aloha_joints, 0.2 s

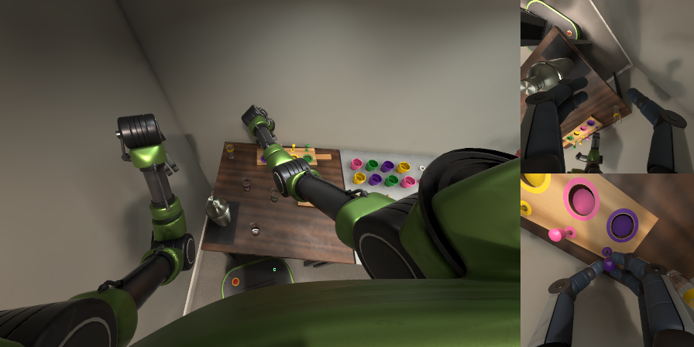R joints -7 39 49 -40 -80 -98, 707 -215 89, 0 0 -100, -34 94 0, 5, tips 0 -11 145, 12 13 146, -12 9 146. L joints -8 19 125 -22 -107 -160, 536 200 322, 0 0 -100, 90 43 0, 56, tips 0 37 146, 12 -35 146, -12 -35 146. Torso joints 716. Base. Head -15 60. Camera 100 -18 884, 48 -13 -87, -27 -96 0
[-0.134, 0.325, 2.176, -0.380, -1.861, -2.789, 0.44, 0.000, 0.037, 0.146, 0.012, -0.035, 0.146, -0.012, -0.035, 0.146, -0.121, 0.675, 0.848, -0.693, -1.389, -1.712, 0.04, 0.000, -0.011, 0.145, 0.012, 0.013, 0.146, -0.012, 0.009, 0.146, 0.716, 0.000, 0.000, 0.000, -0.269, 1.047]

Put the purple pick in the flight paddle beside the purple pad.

[-0.133, 0.325, 2.176, -0.380, -1.860, -2.789, 0.44, 0.000, 0.037, 0.145, 0.012, -0.036, 0.146, -0.012, -0.036, 0.146, -0.121, 0.682, 0.810, -0.697, -1.364, -1.691, 0.00, 0.000, -0.009, 0.145, 0.012, 0.009, 0.145, -0.012, 0.008, 0.146, 0.716, 0.000, 0.000, 0.000, -0.268, 1.047]
